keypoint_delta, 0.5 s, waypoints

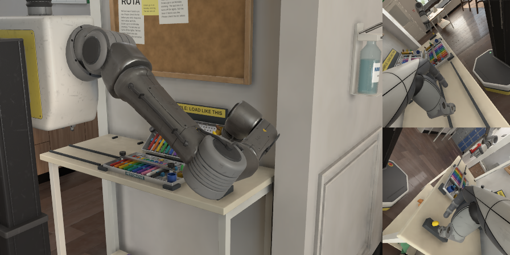R 74 472 1237, 16 97 21, -80 0 60, 12, tips 15 31 134, 16 70 136, 7 47 80, -11 43 71. L -508 429 1702, 0 100 0, -81 0 59, 26, tips 14 -21 134, 16 -80 136, 7 -47 81, -11 -43 71. Camera 545, 0 25 97, 100 1 0

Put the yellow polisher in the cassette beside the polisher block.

R499535500501500499501500499t500500500i500501500m500500500r500500500 L500500500503500497496500502t500500500i499500500m500500500r500500500
